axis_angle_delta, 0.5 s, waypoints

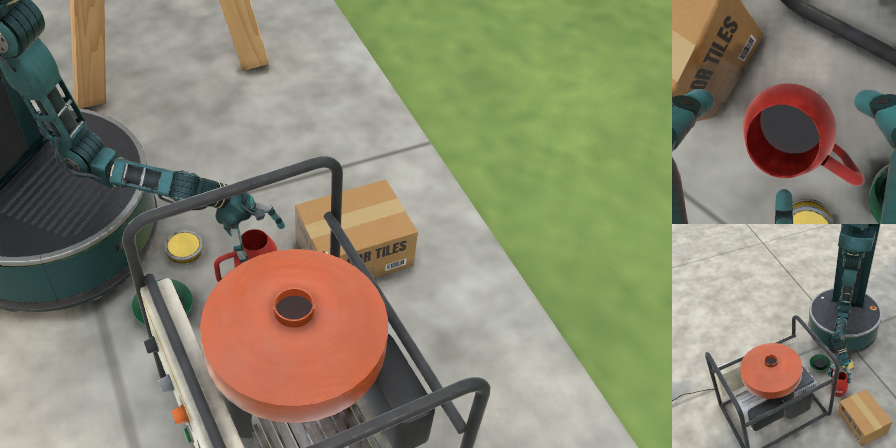R 543 90 174, 33 7 -94, -63 -72 -28, 135, tips 0 -75 153, 65 38 152, -66 38 153. Camera 1221 -1034 1736, -25 61 -76, 92 39 1

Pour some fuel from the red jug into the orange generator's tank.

position: 0.0 -0.1 -4.5; rotation: -0.17 -0.98 0.10 0.2; gripper: 13.5; thumb: 0.0 0.0 0.0; index: -0.1 0.0 0.1; middle: 0.0 0.0 0.0
